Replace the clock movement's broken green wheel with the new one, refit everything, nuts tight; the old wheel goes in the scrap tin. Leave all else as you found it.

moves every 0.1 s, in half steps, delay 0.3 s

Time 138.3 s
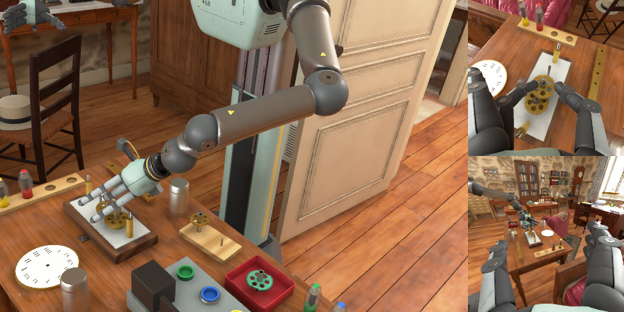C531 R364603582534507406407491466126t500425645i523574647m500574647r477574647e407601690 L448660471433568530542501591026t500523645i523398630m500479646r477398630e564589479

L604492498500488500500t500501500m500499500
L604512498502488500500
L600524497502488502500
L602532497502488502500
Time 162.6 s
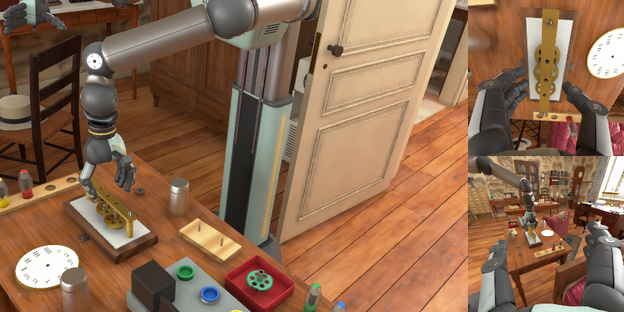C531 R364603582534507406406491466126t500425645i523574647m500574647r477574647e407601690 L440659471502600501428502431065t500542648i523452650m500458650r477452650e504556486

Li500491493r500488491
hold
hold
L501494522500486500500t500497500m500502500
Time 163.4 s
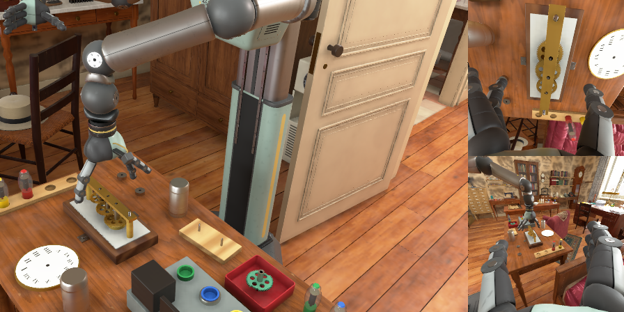C531 R364603582534507406406491466126t500425645i523574647m500574647r477574647e407601690 L439659474502600501433502426126t500573645i523398630m500428647r477397629e504556486

L495510596500440500500t500493500m500511500
L496530594500440500500t500494500m500511500
L497546589500438500500t500494500m500512500
L496556582502440500500t500494500m500511500e474550522
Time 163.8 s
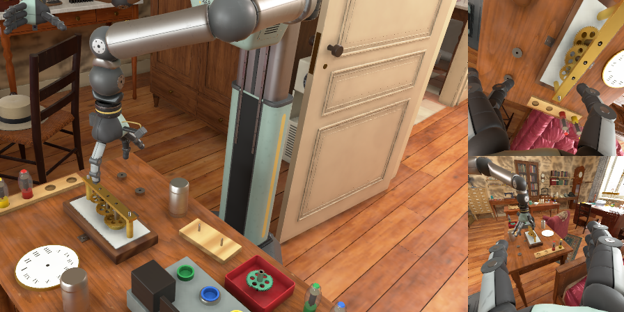C531 R364603582534507406407491466126t500425645i523574647m500574647r477574647e407601690 L438658493501600500468500405103t500561645i523398630m500440647r477397629e506557485

L496558578502442502500t500493500m500512500
L498548566500450502500t500492500m500512500
L500538553500460500500t500492500m500512500
L501526535500472500500t500491500m500512500
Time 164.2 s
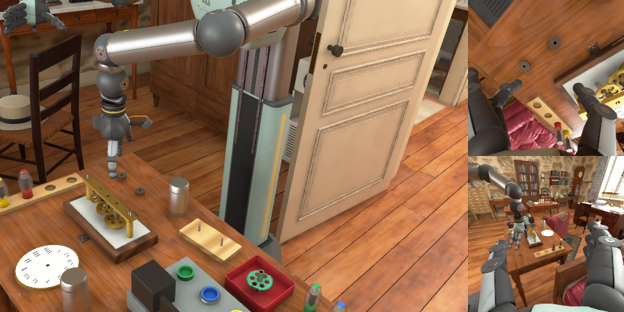C531 R364603582534507406406491466126t500425645i523574647m500574647r477574647e407601690 L436670514501600500517500401081t500554645i523398630m500455647r477397629e499570490

L502518525500482500500t500491500m500511500
L502510512500490502500t500491500m500505500
L501504506500494502500t500491500m500504500
L502500502t500491500
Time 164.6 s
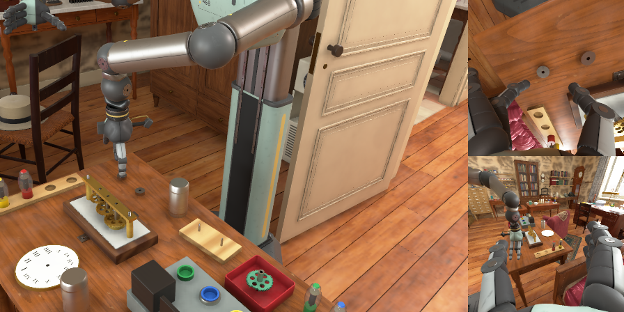C531 R364603582534507406406491466126t500425645i523574647m500574647r477574647e407601690 L436676522501600500538499407062t500547646i523398630m500467647r477397629e497576493

L504500503t500490500
Lt500499499m500502499
Lt500494498i500502501m500511497r500502501
Lt500497499i500499500m500501500r500501500
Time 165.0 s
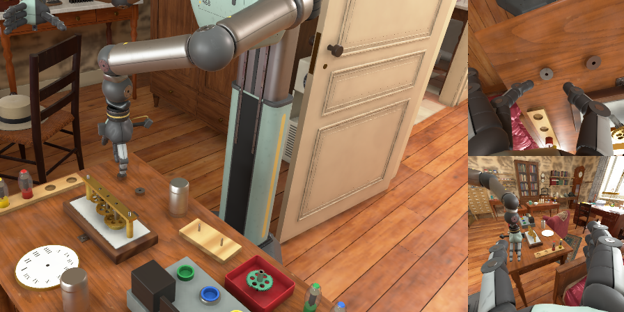C531 R364603582534507406406491466126t500425645i523574647m500574647r477574647e407601690 L435677524500600500542500409047t500537646i523398630m500472647r477397629e496577494

Lt500495500m500498501
Lt500498500m500499501
Lt500491498i500503503m500512496r500501501
Lt500498500i500500501m500498500r500500501
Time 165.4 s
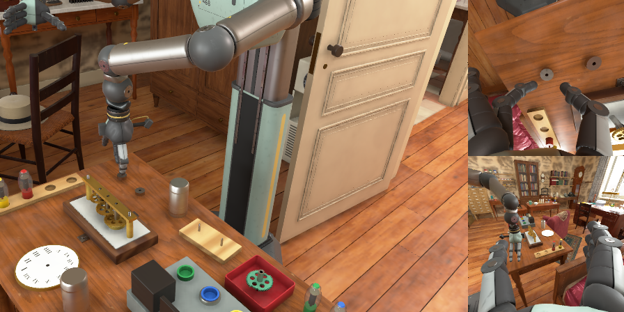C531 R364603582534507406406491466126t500425645i523574647m500574647r477574647e407601690 L436678524500600500541500409037t500532644i523398630m500477646r477399630e496577494

hold
Li500499499r500499499
Lm500496501
hold
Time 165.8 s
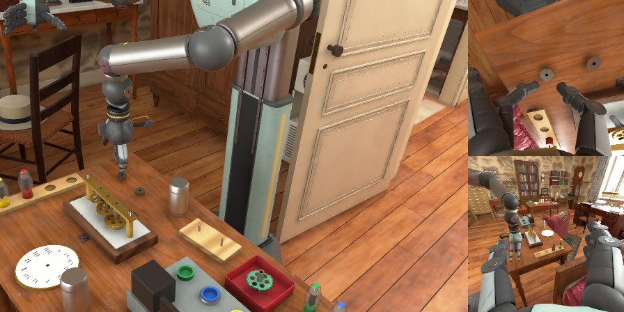C531 R364603582534507406406491466126t500425645i523574647m500574647r477574647e407601690 L436678524500600500541500409030t500527644i523398630m500479645r477398630e496577494

L502498500i500498498r500496497
Lr500496496
hold
L504500501t500499500i500498498m500501500r500499499
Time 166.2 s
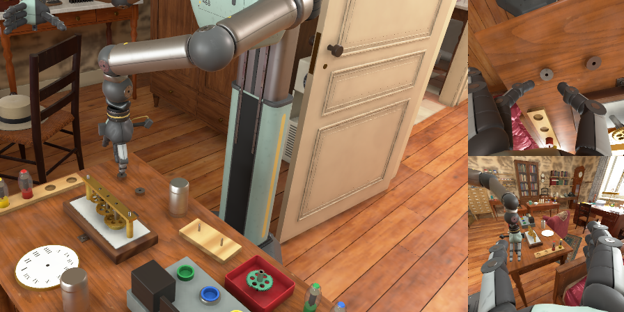C531 R364603582534507406406491466126t500425645i523574647m500574647r477574647e407601690 L436678524500600500541500409038t500529645i523399631m500473647r477401632e496577494

L506514501500494500500t500497500m500506499r500500501
L510528502500488500500t500499500m500501500r500500501
L510532502502488500500t500497500i500498498m500505499
L508530501502490500500t500500501i500496497m500498500
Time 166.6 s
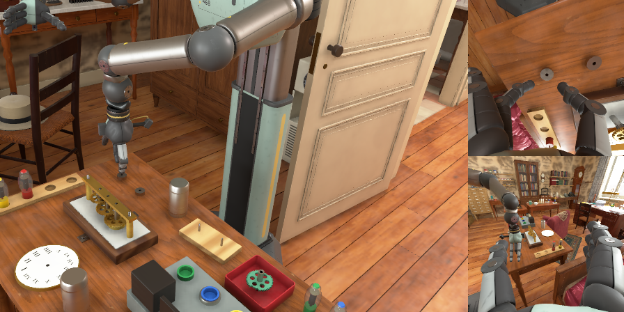C531 R364603582534507406406491466126t500425645i523574647m500574647r477574647e407601690 L436678524500600500542500409037t500528645i523400631m500473647r477397629e496577494

L504526501500494500500
L504520501t500501500i500497497
L504510501i500499499
hold
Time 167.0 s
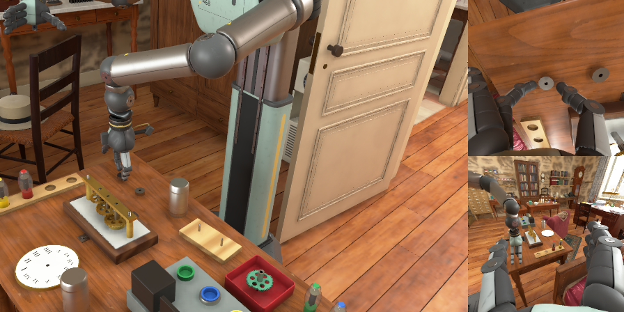C531 R364603582534507406406491466126t500425645i523574647m500574647r477574647e407601690 L437685524500600500549500413032t500527645i523399631m500476646r477398630e497582494

hold
Lt500498500m500501500
Lt500495500m500504500
hold
Lt500495500m500504500
Lt500495500m500504500
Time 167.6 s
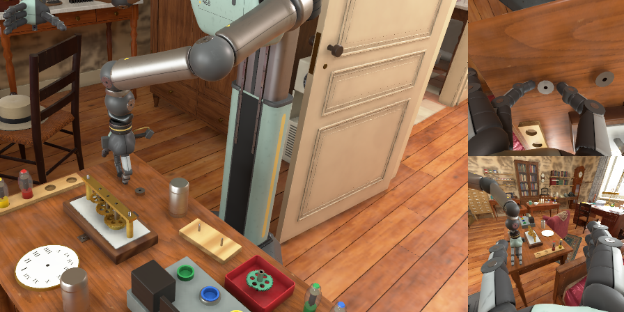C531 R364603582534507406406491466126t500425645i523574647m500574647r477574647e407601690 L437687524500600500549500413033t500526645i523397629m500475646r477398630e497584495

Lm500504500
Lt500497499i500501501m500505499
Lt500491497i500505504m500515495r500504504
L502500500t500484494i500506505m500524490r500506505
Lt500483493i500506505m500525489r500506505
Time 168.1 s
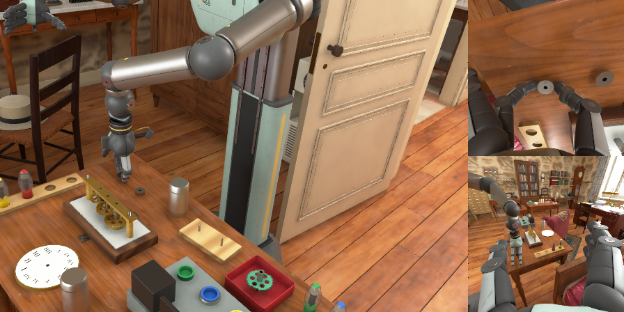C531 R364603582534507406406491466126t500425645i523574647m500574647r477574647e407601690 L437687524500600500549500413025t500521645i523397629m500479646r477398630e497584495

L502498500t500482493i500506505m500526489r500506505
L502490500i500506505r500506505
L502480500i500507505r500507505
L502472500i500507505
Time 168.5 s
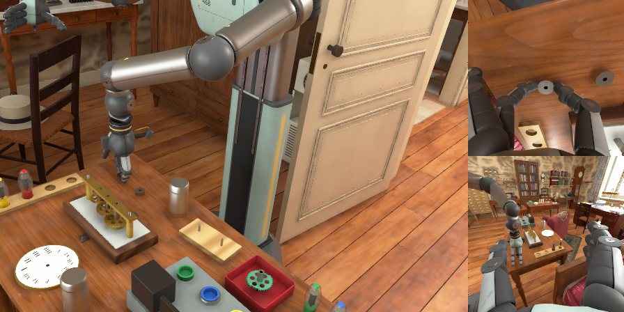C531 R364603582534507406406491466126t500425645i523574647m500574647r477574647e407601690 L437687524500600500549500413021t500520644i523402633m500481646r477403634e497584495

L504470501
L504478501i500505503r500504502
L502488500i500503502r500504503
Lr500505503
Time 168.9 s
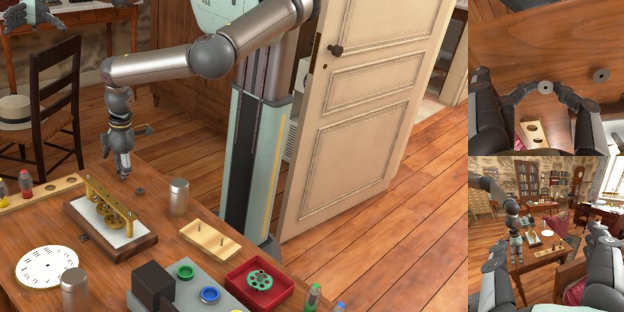C531 R364603582534507406406491466126t500425645i523574647m500574647r477574647e407601690 L437684524500600500549500413021t500520644i523410639m500481646r477410639e497582495

Li500502501
Li500501500r500500499
Lr500500499
L503494496500494500500i500502501r500502501
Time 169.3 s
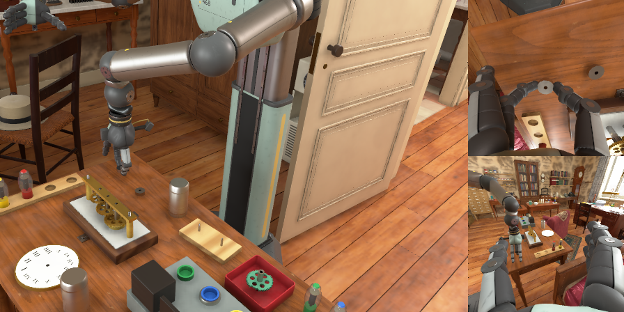C531 R364603582534507406406491466126t500425645i523574647m500574647r477574647e407601690 L437681524500600500549500413021t500520644i523414642m500481646r477414642e497580494

L497482481500472500500i500504502r500505503e501490496
L490468462500444500500e503486492
L482454445500420500500e502470490
L478444434500402500500e495452491
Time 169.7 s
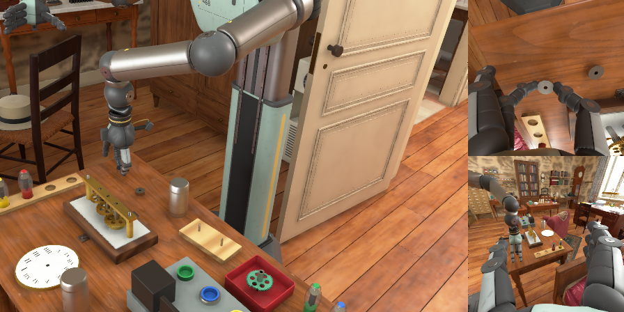C531 R364603582534507406406491466126t500425645i523574647m500574647r477574647e407601690 L437681524500600500551500414021t500520644i523415642m500481646r477416642e497580494

L476440430500396498500i500502501r500500499e495448495
L478442432500396498500e490444500
L480444432500396498500e483434506
L478442432500398500500m500526488r500502501e487440508
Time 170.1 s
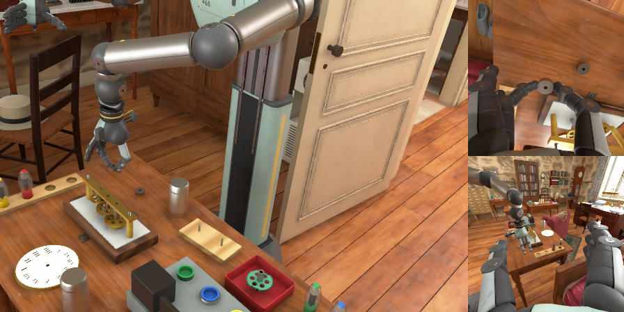C531 R364603582534507406406491466126t500425645i523574647m500574647r477574647e407602690 L433672513500600500589500454021t500520644i523419644m500481646r477420645e498574491

L479446438500408500500e487464508
L486456447500422500500e491484509
L490468462498442500500e487492508
L494476475498460500500
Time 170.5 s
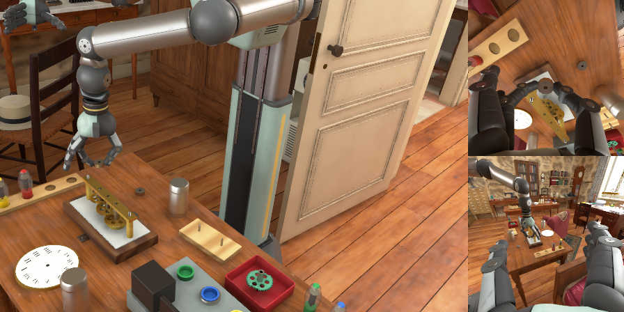C531 R364603582534507406406491466126t500425645i523574647m500574647r477574647e407601690 L427659498500600500595500530021t500520644i523420645m500481646r477421644e496561491

L498486486500478500500
L501494492500488500500
hold
L502496500500498500500
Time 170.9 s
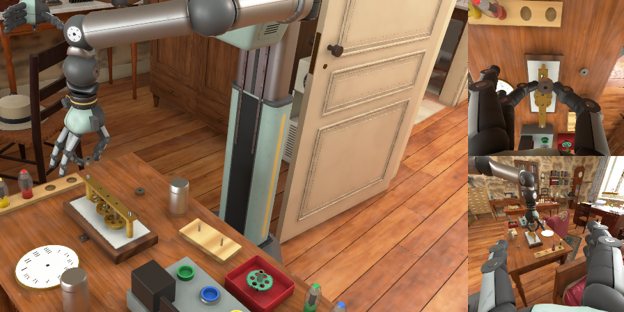C531 R364603582534507406406491466126t500425645i523574647m500574647r477574647e407601690 L424652489500600500572500570021t500520644i523420645m500481646r477423645e495558493

hold
hold
hold
L504518499
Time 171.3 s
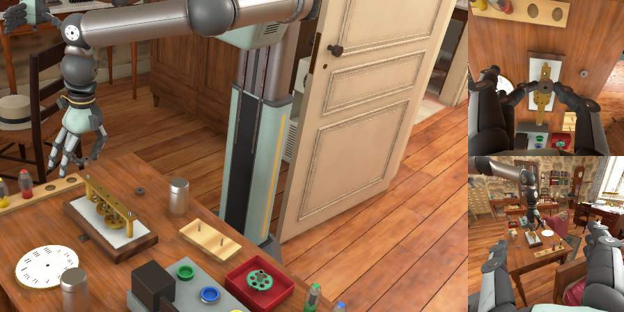C531 R364603582534507406406491466126t500425645i523574647m500574647r477574647e407601690 L424651488500600500568500574021t500520644i523420645m500481646r477423645e494558493

L504534499
L504536501
L502526500
L504520501
L504514501
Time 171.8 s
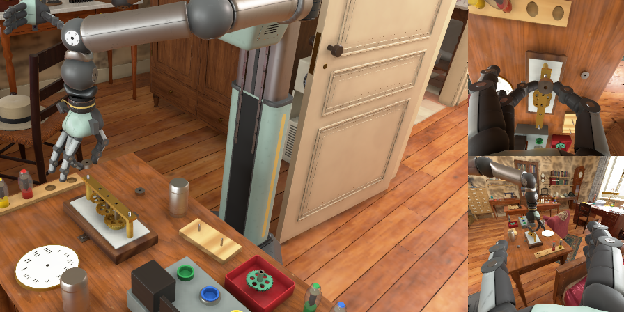C531 R364603582534507406406491466126t500425645i523574647m500574647r477574647e407601690 L424655488501600500568499574021t500520644i523420645m500481646r477423645e494560493

L504510501
L504510501
hold
hold
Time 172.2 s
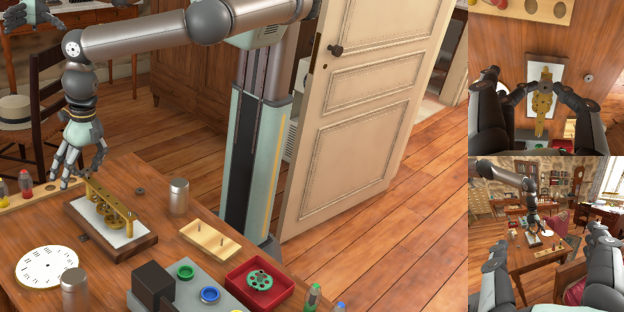C531 R364603582534507406406491466126t500425645i523574647m500574647r477574647e407601690 L424660488500600500568500574021t500520644i523420645m500481646r477423645e493563494

hold
L504500501500506502500
L504500501500520502500
L504500501500554500500
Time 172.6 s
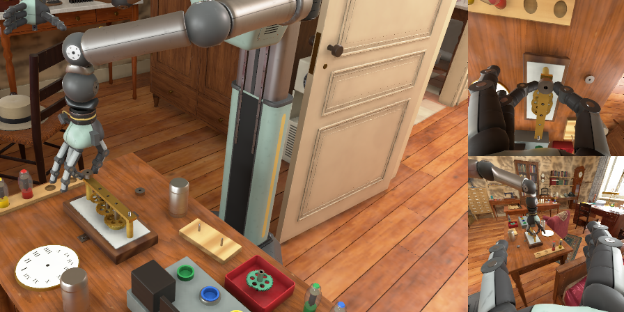C531 R364603582534507406406491466126t500425645i523574647m500574647r477574647e407601690 L424661488500600500568500574021t500520644i523420645m500481646r477423645e493564494

L504500501500588500500e486478510
L504500501500604500500
L504500499500604500500
L504500501500606500500
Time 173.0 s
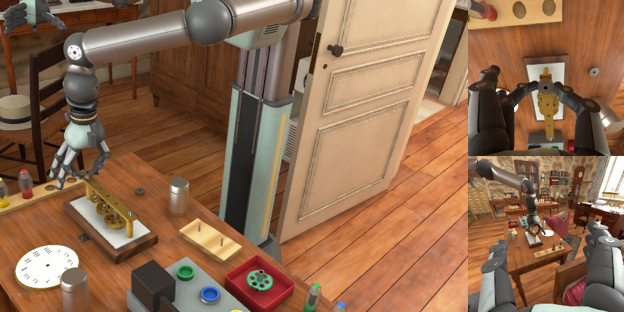C531 R364603582534507406406491466126t500425645i523574647m500574647r477574647e407601690 L424661488500600500585500552021t500520644i523420645m500481646r477423645e493563494

L504500501500604502500
L504500499500602502500
L504500501500604500500
L504500501500604500500e491496509
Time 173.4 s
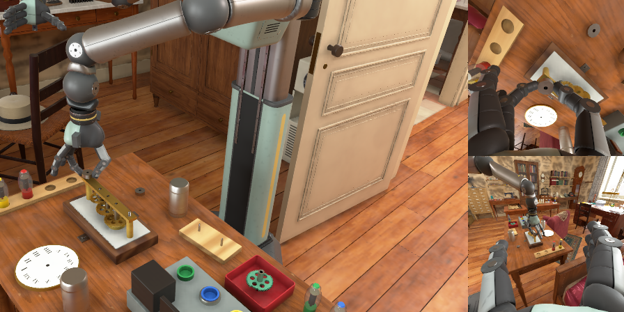C531 R364603582534507406406491466126t500425645i523574647m500574647r477574647e407601690 L424661488500600500597500477021t500520644i523420645m500481646r477423645e491558495

L504500499500604500500e496508501
L502500498500606502500e498510502
L504500501500606502500e495504507
L504500501500604502500e495506507
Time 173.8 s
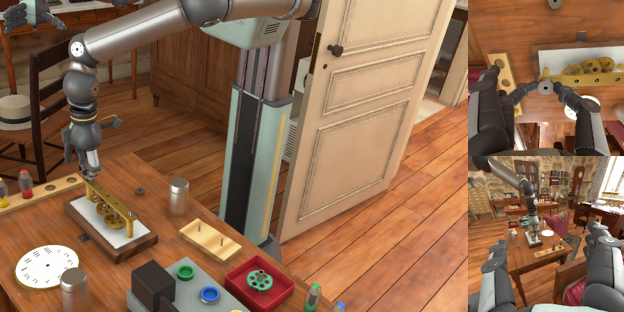C531 R364603582534507406406491466126t500425645i523574647m500574647r477574647e407601690 L424661488500600500553500415021t500520644i523420645m500481646r477423645e490554496

L502498500500604500500e493510505
L504500501500602500500e493506503
L504500501500602502500e498506502
L504500501500604502500e495502503
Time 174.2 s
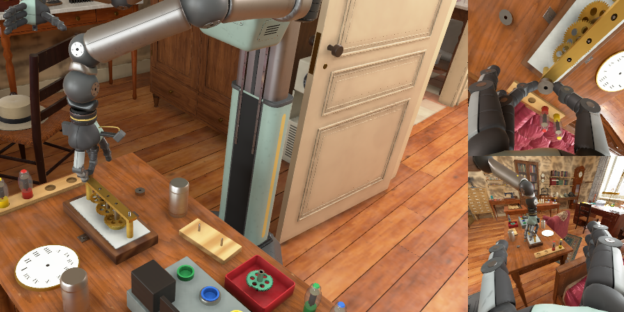C531 R364603582534507406406491466126t500425645i523574647m500574647r477574647e407602690 L424661487500600500477500403021t500520644i523420645m500481646r477423645e491554496

L504498501500604502500e495502505
L504500499500604502500e495506507
L504500499500606502500e497510504
L504498499500606502500
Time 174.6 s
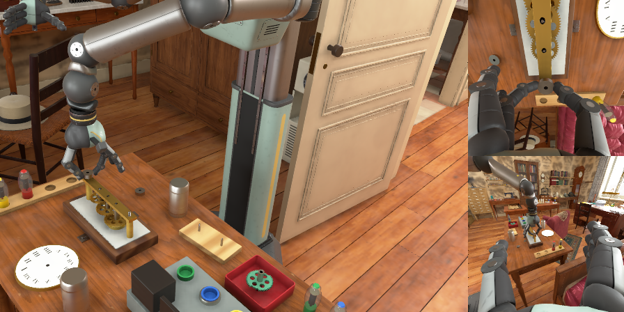C531 R364603582534507406406491466126t500425645i523574647m500574647r477574647e407602690 L424661487500600500416500446021t500520644i523420645m500481646r477423645e491555496

L504500499500604502500e495502505
L504498499498604502500e498508502
L504498499500604502500e498508502
L504500499500604500500e491500507
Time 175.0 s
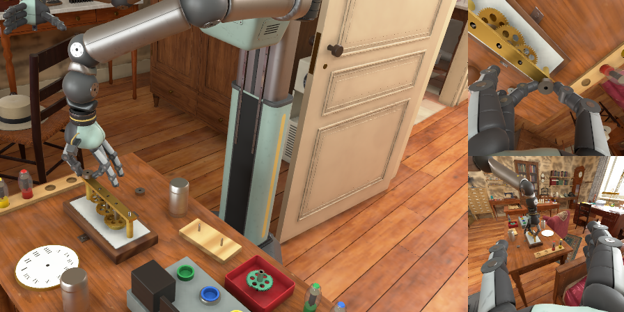C531 R364603582534507406406491466126t500425645i523574647m500574647r477574647e407602690 L424661487500600500402500521021t500520645i523420645m500481646r477423645e491554496

L505500497500604500500e491500505
L507498497500604502500
L507500497500596502500t500486495m500519493
L507500497500568500500t500495498m500507498
